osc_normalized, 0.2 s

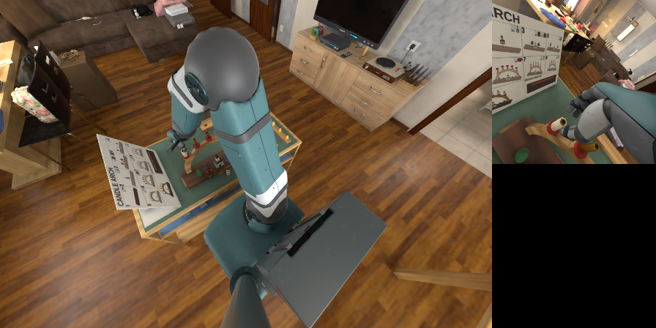R 516 82 1011, 0 1 -100, 99 14 0, 27, tips 15 26 124, 24 68 125, 6 68 125. Base. Camera -9 131 1624, 38 -31 -87, -63 -77 0

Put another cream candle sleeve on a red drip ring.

[-0.046, -0.098, 0.129, -0.016, 0.001, -0.032, 0.43, 0.000, 0.000, 0.000, 0.000, 0.000, 0.000, 0.000, 0.000, 0.000, 0.000, 0.000, 0.000]
